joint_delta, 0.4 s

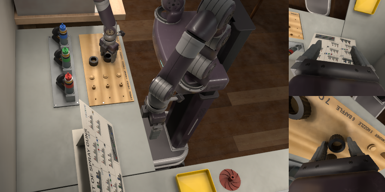R joints 13 70 11 116 -1 -17 -53, 319 -249 22, 0 0 -100, -64 77 0, 65. L joints 38 1 16 124 0 39 -38, 283 364 358, 0 1 -100, 0 100 1, 94. Torso joints 875. Base. Camera 563 840 1315, -25 -51 -82, -96 22 15

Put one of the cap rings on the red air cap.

R500499499499501504499479 B500500500
